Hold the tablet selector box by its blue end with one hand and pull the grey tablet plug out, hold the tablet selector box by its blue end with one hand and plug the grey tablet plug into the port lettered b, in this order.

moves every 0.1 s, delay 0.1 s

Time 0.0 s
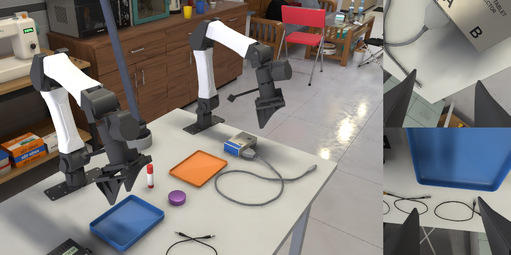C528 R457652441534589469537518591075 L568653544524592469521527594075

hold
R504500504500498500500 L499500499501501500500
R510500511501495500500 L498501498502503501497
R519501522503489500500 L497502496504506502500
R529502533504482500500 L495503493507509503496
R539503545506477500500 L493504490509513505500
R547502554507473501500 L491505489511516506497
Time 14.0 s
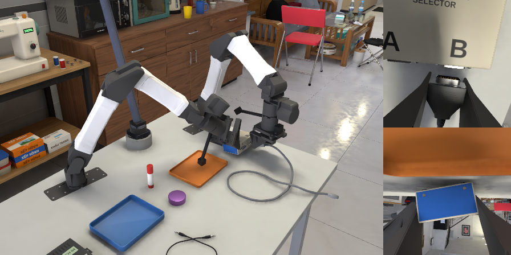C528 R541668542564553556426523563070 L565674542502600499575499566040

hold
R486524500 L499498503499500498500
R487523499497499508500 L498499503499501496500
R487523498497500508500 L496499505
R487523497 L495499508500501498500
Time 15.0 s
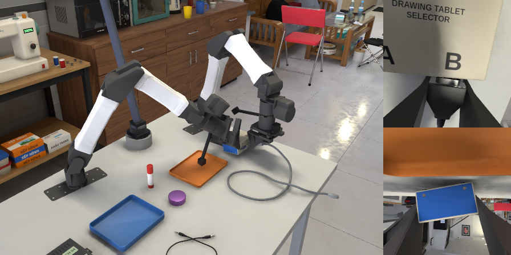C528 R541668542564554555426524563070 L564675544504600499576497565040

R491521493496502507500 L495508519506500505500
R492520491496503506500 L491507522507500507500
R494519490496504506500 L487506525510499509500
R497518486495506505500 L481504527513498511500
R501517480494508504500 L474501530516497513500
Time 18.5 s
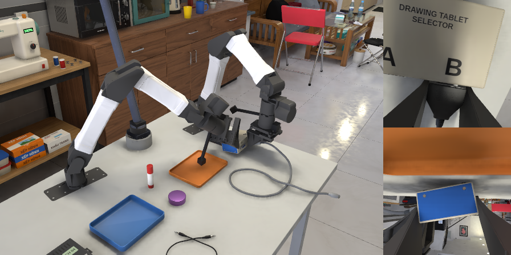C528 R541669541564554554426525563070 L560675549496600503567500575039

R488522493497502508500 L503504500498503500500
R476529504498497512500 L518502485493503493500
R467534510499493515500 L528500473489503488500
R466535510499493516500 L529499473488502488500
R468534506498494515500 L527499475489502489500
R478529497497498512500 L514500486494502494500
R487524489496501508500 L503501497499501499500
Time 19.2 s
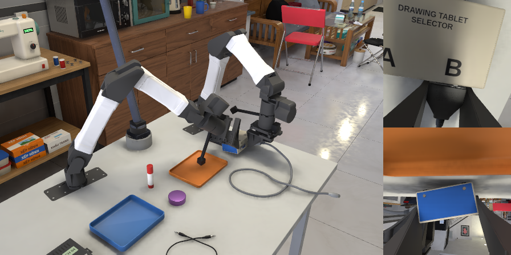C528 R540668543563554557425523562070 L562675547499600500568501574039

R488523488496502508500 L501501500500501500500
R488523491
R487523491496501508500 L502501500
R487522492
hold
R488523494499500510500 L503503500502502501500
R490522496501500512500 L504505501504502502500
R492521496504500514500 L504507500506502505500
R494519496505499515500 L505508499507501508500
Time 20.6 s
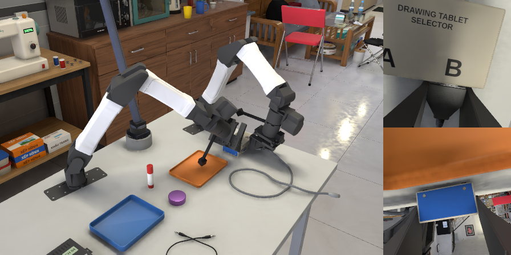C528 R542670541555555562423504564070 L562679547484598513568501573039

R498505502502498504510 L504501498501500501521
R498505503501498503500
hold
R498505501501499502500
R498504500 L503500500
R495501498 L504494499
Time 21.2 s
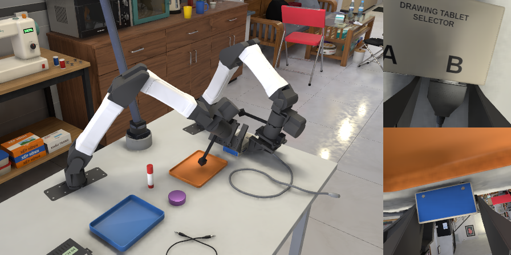C528 R542670541553556563423502563075 L562679547482597514568502573060

R491497493 L505485498500500499500
R485490484499499503500 L506474496499500497500
R480482476496500504500 L506465495496500494500
R478474473492500507500 L507460496491500488500
R478471473489500509500 L508460498487501484500
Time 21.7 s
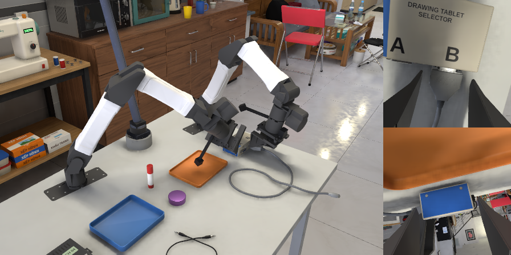C528 R538668536551559563422500563075 L564672546485598513568501573060

R480471473485500511500 L508463499486501481500
R483470473484500511500 L505469501486501481500
R485469474484500510500 L504473502487500482500
R487471475485500509500 L502475501487501483500
R489478478487500508500 L502478500489501485500
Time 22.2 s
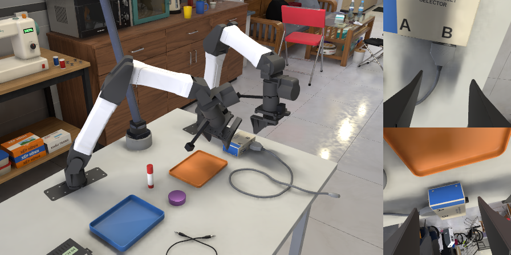C528 R528658526538579549422499562075 L567657545511599492568498573060

R490487481489500508500 L502481500490501487500
R491495485491500507500 L502486500493501490500
R494498488493500506500 L501490501495501492500
hold
hold
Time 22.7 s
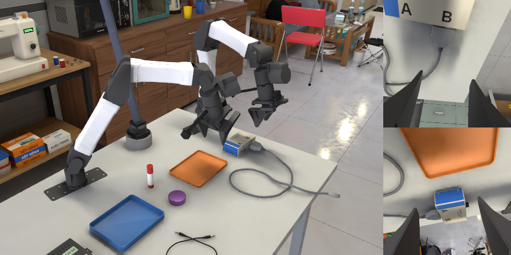C528 R524652521530588538421500562075 L568651545526595481569496573060

hold
hold
hold
hold
hold
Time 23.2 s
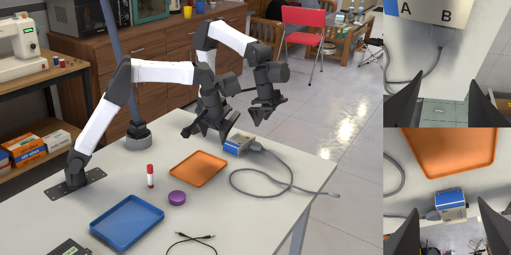C528 R524651520529588538421500562075 L568651545526594481568496573060

hold
hold
hold
hold
hold
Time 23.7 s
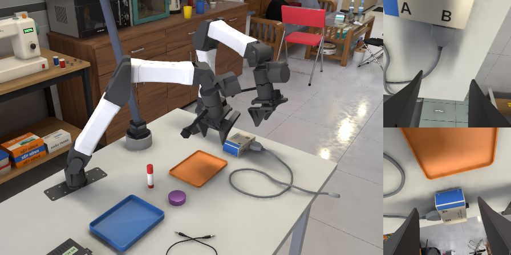C528 R524651520529588538421500562075 L568651545526594481568496573060

done
